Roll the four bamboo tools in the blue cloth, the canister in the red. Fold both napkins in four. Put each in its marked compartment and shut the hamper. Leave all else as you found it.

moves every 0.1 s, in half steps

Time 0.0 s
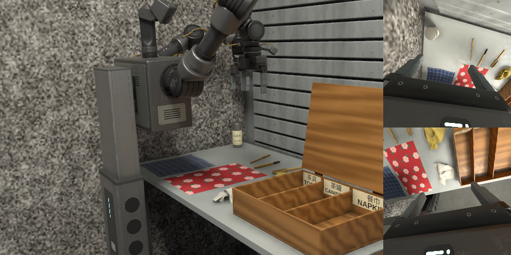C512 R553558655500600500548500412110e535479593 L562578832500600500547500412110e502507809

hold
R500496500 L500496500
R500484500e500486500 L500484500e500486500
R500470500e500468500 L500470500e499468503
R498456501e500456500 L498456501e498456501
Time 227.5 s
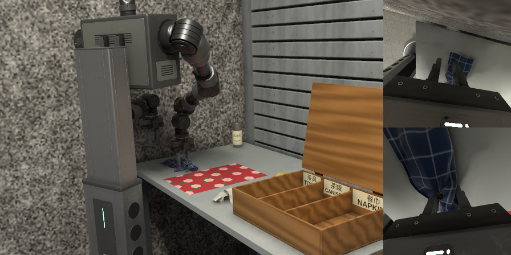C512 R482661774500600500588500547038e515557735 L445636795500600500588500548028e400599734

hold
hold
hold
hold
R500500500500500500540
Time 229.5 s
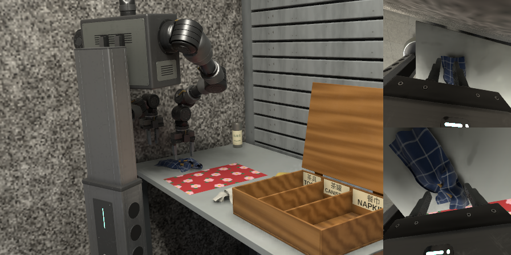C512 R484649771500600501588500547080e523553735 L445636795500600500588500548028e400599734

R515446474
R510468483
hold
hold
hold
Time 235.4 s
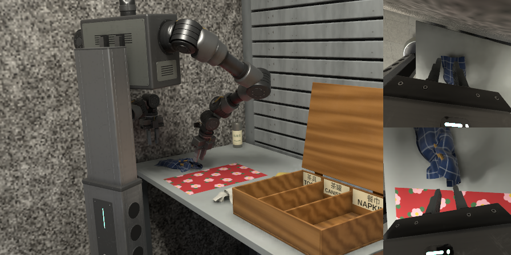C512 R499648752473592529574500567030e565556698 L445636795500600500588500548028e400599734

R470492496488514488500 L500500500
R466496498486514489500
R463502501487514490500
R458506503487514490500
R454512505487514490500
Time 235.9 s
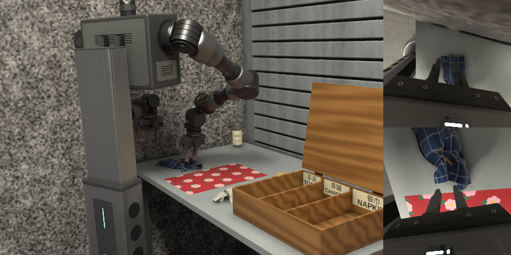C512 R491648752484596522581500558030e554558710 L445636795500600500588500548028e400599735

R452514506487514490500
R455520507487516490500
R457526506488514492500
R469534505491510495500e448516525
R483538501
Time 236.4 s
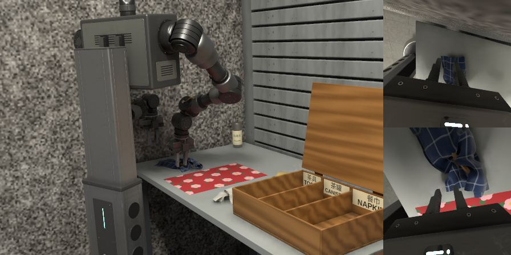C512 R480655754493599513588500548030e538563720 L445636795500600500588500548028e400599734

R496534500
R500524500500500500500
R502512499
hold
hold
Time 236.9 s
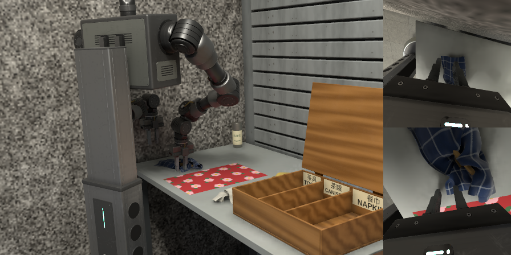C512 R479660754493599513588500548030e535565720 L445636795500600500588500548028e400599734

R500500500
hold
R500504500
R500508500
hold
R500502500
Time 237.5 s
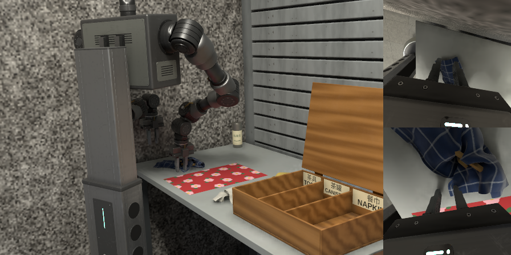C512 R479661754493599513588500548030e535566719 L445636795500600500588500548028e400599734

R500500500500500500497
hold
R500500500500500500497
hold
hold
hold
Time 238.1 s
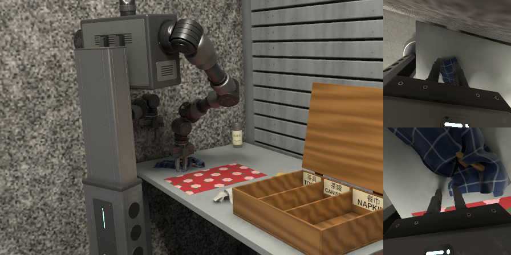C512 R480661754493599513588500548027e535566719 L445636795500600500588500548028e400599734

hold
R500500500500500500492
hold
R503500501500500500492
R503500503
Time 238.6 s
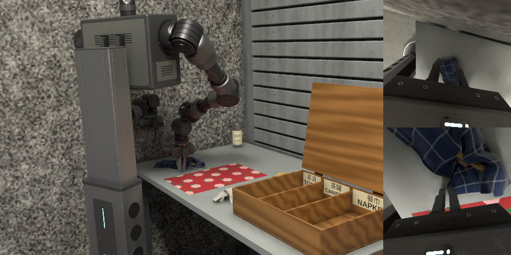C512 R480661754493599512588500548011e535566719 L445636795500600500588500548028e400599734

R506500504500500500496
R505500502
R505500502500500500497
R503502503
R503504503
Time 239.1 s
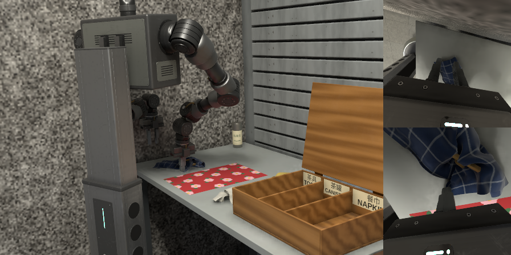C512 R481661755493599513588500548000e536565719 L445636795500600500588500548028e400599734

R503504501
R505504502
hold
R507504501
hold
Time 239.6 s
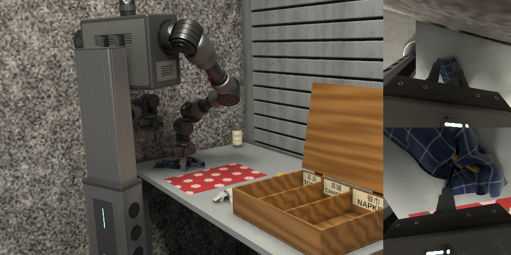C512 R482661755493599513588500548000e536565719 L445636794500600500588500548028e400599734

hold
R502504499
hold
hold
hold
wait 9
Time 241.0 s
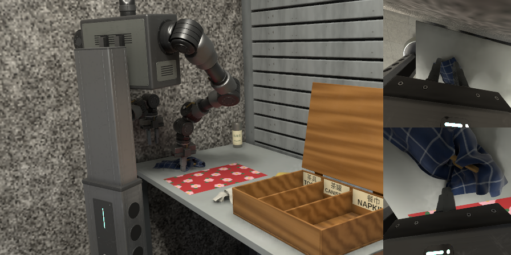C512 R482661755493599513588500548000e536565719 L445636794500600500588500548028e400599734

hold
hold
hold
hold
hold
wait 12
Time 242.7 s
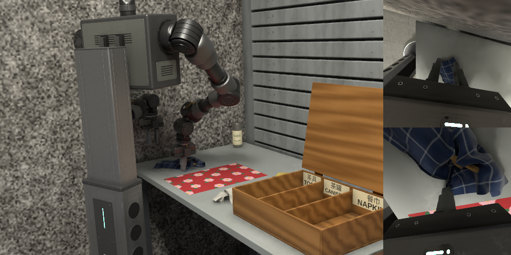C512 R482661755493599513588500548000e536565719 L445636794500600500588500548028e400599734

hold
hold
hold
hold
hold
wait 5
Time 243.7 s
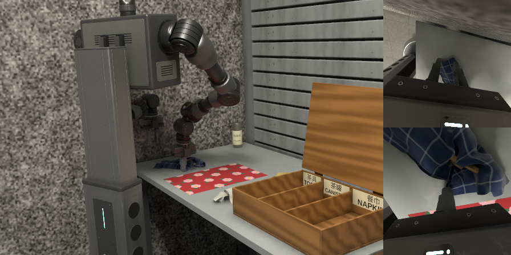C512 R482661755493599513588500548000e536565719 L445636794500600500588500548028e400599734

hold
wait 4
R502492499
R502482499
R500482500
hold
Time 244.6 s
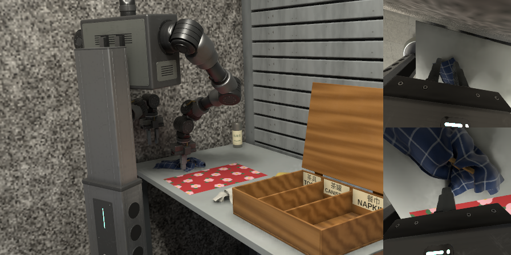C512 R482659755493599513588500548000e537564720 L445636795500600500588500548028e400599734

hold
hold
R500498500500500500530
R503498501
R503504501
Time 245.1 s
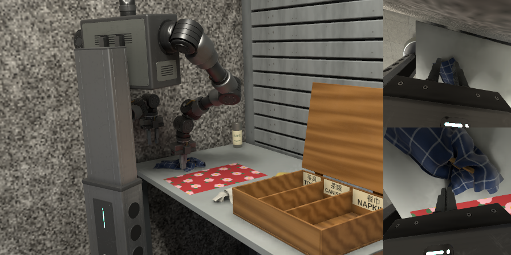C512 R482658755493599513588500548008e537564720 L445636795500600500588500548028e400599734

R501510502
R500510500
hold
hold
hold
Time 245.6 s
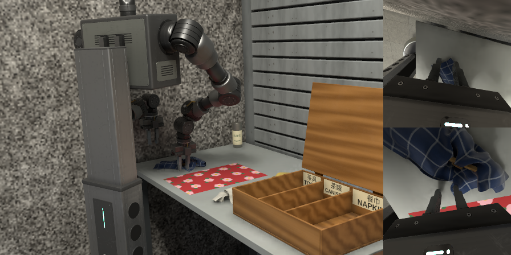C512 R482660755493599512588500548030e537565719 L445636795500600500588500548028e400599734

hold
R500502500
R500510500
R498516501
R498512501
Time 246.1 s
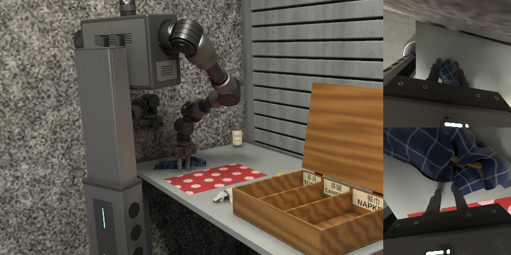C512 R482661756493599513588500548030e536565719 L445636795500600500588500548028e400599734

R500508500
hold
R500508500
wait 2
R500508500498500501492
R502506499
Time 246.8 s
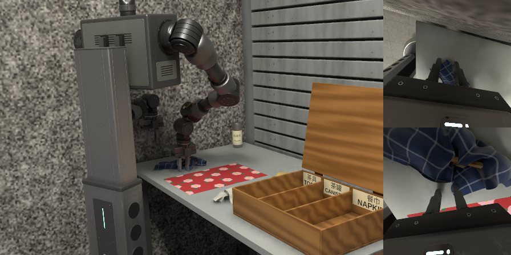C512 R482661756494599512588499548023e536565719 L445636794500600500588500548028e400599734

R502504499
R502504499501500502492
hold
R499504498501500502494
hold
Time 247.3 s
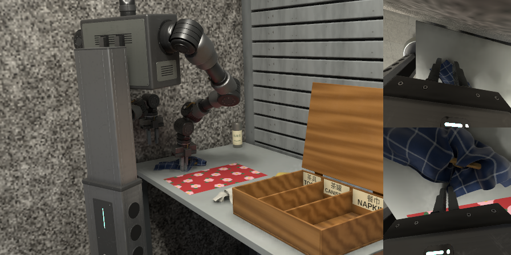C512 R483661756494599513588499548007e536565719 L445636794500600500588500548028e400599734

R499504498498500501497
hold
hold
hold
hold
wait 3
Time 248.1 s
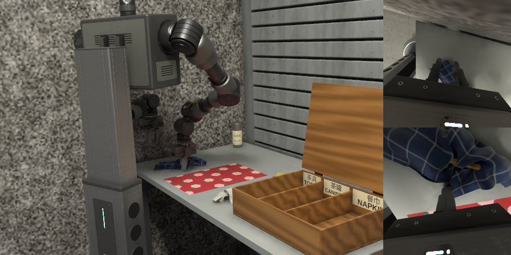C512 R483661756494599512588500548000e536565719 L445636795500600500588500548028e400599734

hold
hold
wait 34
R502506499
hold
R503504501
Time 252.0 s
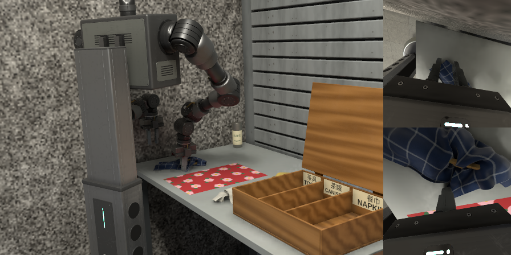C512 R483661756493599512588500548000e536565719 L445636794500600500588500548028e400599734

R504504500
hold
R504504500
R505504502
hold
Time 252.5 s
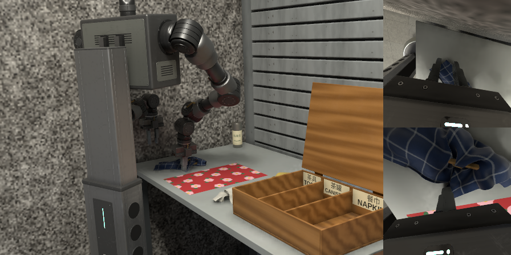C512 R483661756493599512588500548000e536565719 L445636794500600500588500548028e400599734

R505504502
hold
hold
hold
R504490500502500499540
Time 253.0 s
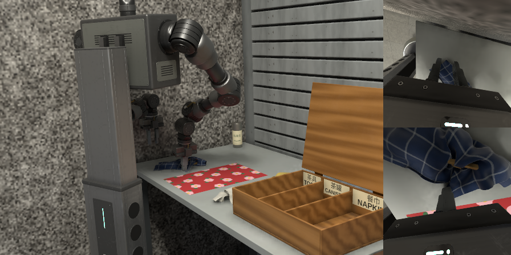C512 R483661756493599512588500548000e536565719 L445636794500600500588500548028e400599734

R504474500502498499500
R502452499500496500500
R502442499500492500500
R509448505500488500500
R513462510500482500500
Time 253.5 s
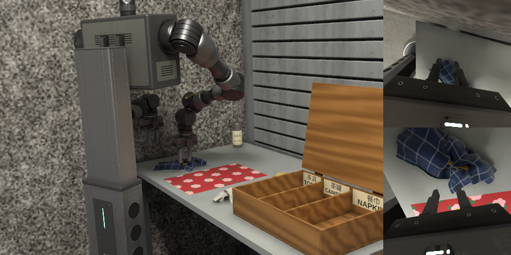C512 R485649757493599512584500554040e541560721 L445636795500600500588500548028e400599734

R516474512498478501500
R518484512498478501500
R519488513499478498500e512472512
R519488513499476498500
R517488514500478500500
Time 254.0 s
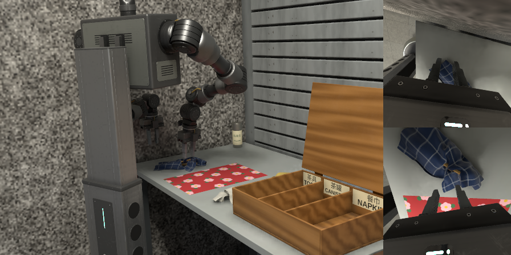C512 R490645760491599510571500570040e544553724 L445636795500600500588500548028e400599734

R519488513500478500500
R519488513500478500500
R521488513500478500500
R518488512500478500500
R518488512500478500500
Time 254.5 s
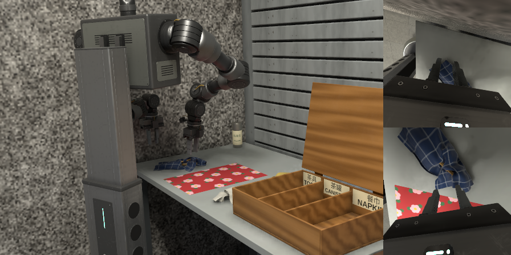C512 R494642763489599508556500583040e547548725 L445636795500600500588500548028e400599734

R516490512500480500500
R516490511500482500500
R511494506500486500500
R509496505500490500500
hold
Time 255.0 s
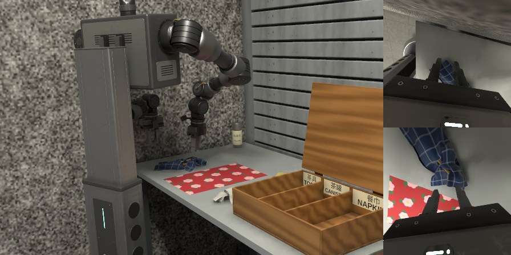C512 R497640765488599506545500589040e548545726 L445636795500600500588500548028e400599734

R501498502
hold
hold
R496508495500496500488
R492516492499492498500
R488524488498490496500
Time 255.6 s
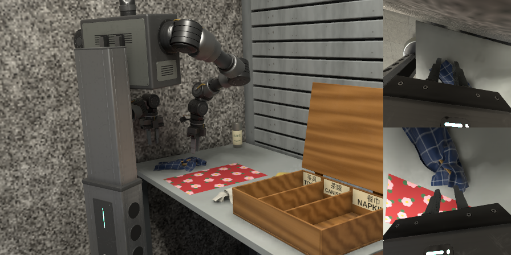C512 R497642765488599505541500591028e547546726 L445636795500600500588500548028e400599734

R483528486498486496500
R480532485498484496500
R482534484499484494500
R487540486500488496500
R490544491499492498500
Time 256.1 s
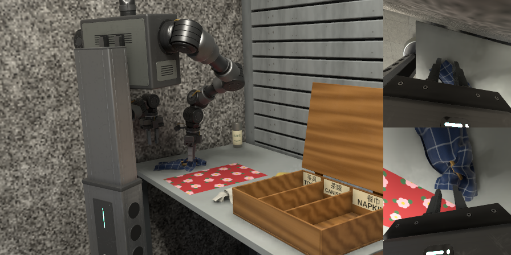C512 R493652761491600503530500595028e541550727 L445636795500600500588500548028e400599734

R496544495499496498500e478518501
R497536499
R500528500
R500520500
hold
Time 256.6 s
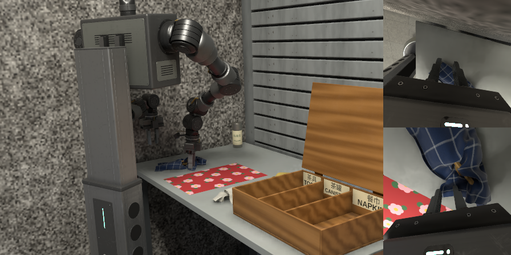C512 R492659761492600503529500596028e537555727 L445636795500600500588500548028e400599734

hold
hold
R500502500
R500510500
R499516498
R499512498
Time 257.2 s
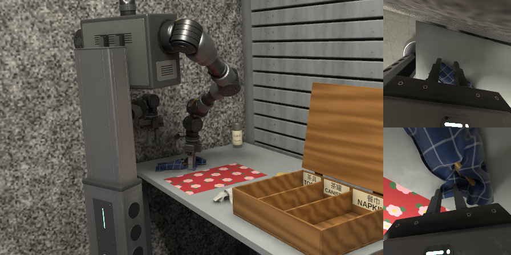C512 R492661760492600503529500596028e536556727 L445636795500600500588500548028e400599734

R500502500
hold
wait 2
R501502502500500500492
hold
hold
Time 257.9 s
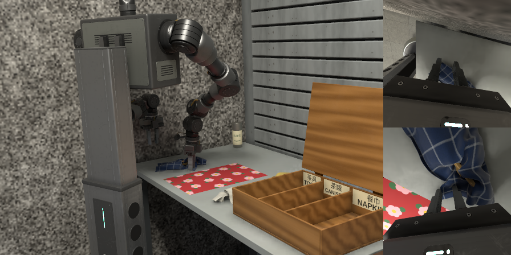C512 R492661761492600503529500596020e536556727 L445636794500600500588500548028e400599734

R500504500
R500504500500500500492
hold
R500502500500500500495
hold
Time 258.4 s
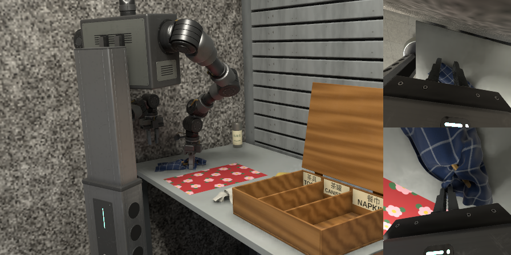C512 R492661761492600502529500596006e536556727 L445636794500600500588500548028e400599734

R500504500501500502497
hold
R502504499500500500500
hold
R500504500500500500497
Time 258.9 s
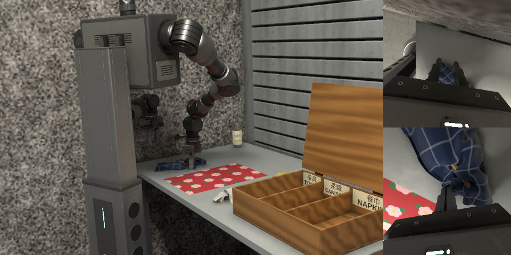C512 R492661761492600503529500596002e536556727 L445636795500600500588500548028e400599734

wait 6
R502502499
hold
hold
R501488502
R500472504
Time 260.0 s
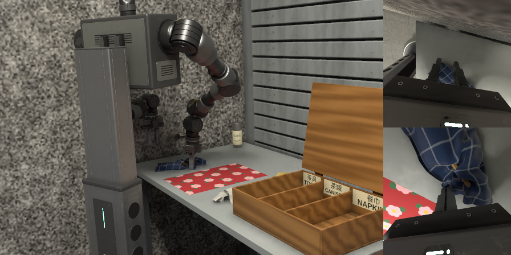C512 R492661760492600503529500596002e537556727 L445636795500600500588500548028e400599734

R500456509
R499448512
R499444522
R498448529
R496454539
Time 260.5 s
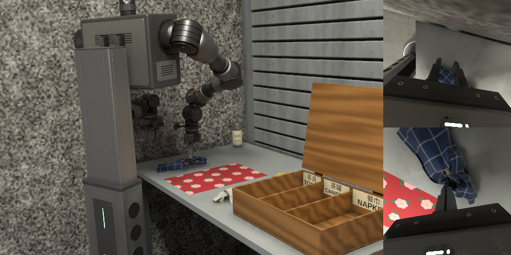C512 R492648765492600503529500596002e539548730 L445636795500600500588500548028e400599734

R496464545
R493478549
R494492546
R495498528
R499500512
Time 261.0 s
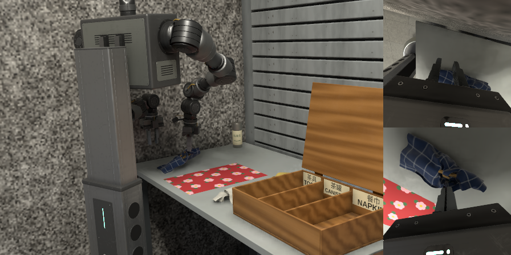C512 R490643776492600502529500596002e533544736 L445636795500600500588500548028e400599734

hold
hold
hold
hold
hold
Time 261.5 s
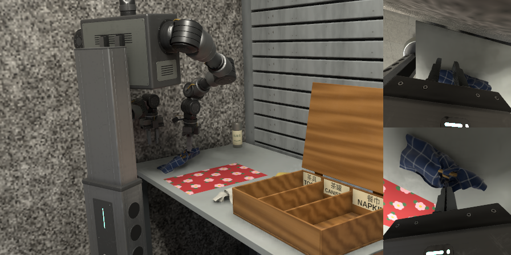C512 R491643776492600503529500596002e533544736 L445636795500600500588500548028e400599734

hold
hold
hold
hold
hold
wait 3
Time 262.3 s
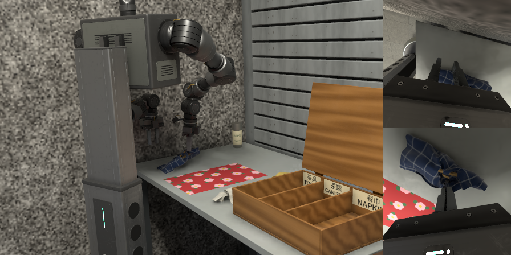C512 R491643776492600503529500596002e533544736 L445636795500600500588500548028e400599734

hold
hold
hold
hold
hold
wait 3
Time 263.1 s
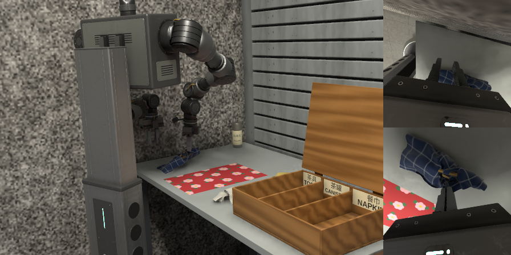C512 R491643776492600503529500596002e533544736 L445636795500600500588500548028e400599734

hold
hold
hold
hold
hold
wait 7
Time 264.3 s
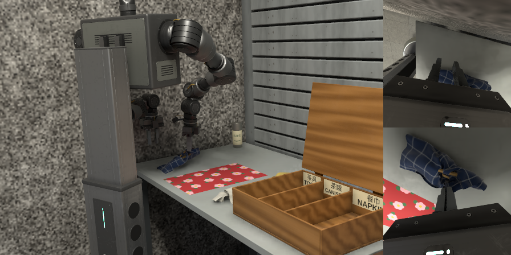C512 R491643776492600503529500596002e533544736 L445636795500600500588500548028e400599734

hold
hold
hold
hold
hold
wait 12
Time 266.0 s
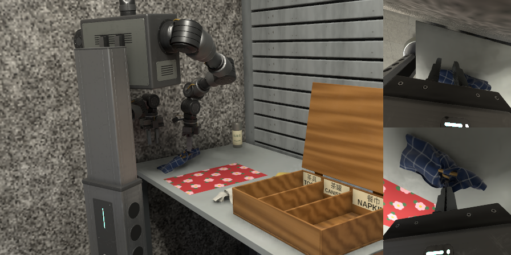C512 R491643776492600503529500596002e533544736 L445636795500600500588500548028e400599734

hold
hold
hold
hold
hold
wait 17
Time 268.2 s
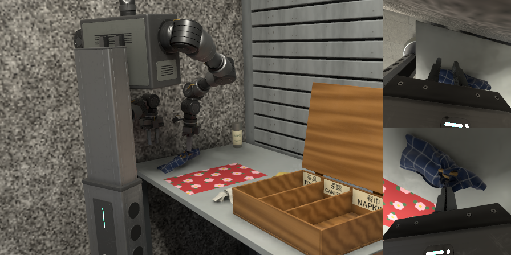C512 R491643776492600503529500596002e533544736 L445636795500600500588500548028e400599734

hold
hold
hold
hold
hold
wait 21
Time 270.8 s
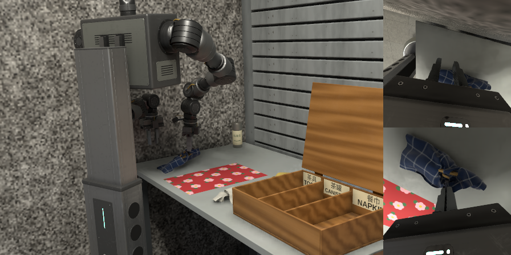C512 R491643776492600503529500596002e533544736 L445636795500600500588500548028e400599734

hold
hold
hold
hold
hold
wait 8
